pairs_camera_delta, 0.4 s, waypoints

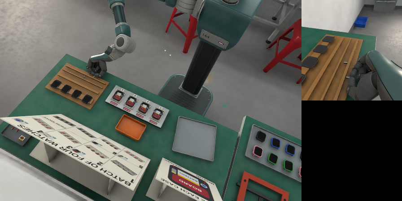R -266 -113 987, -30 86 41, -89 -40 19, 0, tips 17 39 107, 19 53 108, 6 43 74, -9 40 66, -21 39 59. Base. Camera 827, 9 -48 -87

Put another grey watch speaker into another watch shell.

position x=+0 y=+0 z=-2 rotation rx=+0.0 ry=+0.1 rz=+0.0 grip=+8 thumb thumb_x=+0 thumb_y=-8 thumb_z=-1 index index_x=-1 index_y=+11 index_z=-1 middle middle_x=+0 middle_y=+0 middle_z=+0 ring ring_x=+0 ring_y=+0 ring_z=+0 little little_x=+0 little_y=+0 little_z=+0 | base forward=+0 left=+0 turn_left=+0.0
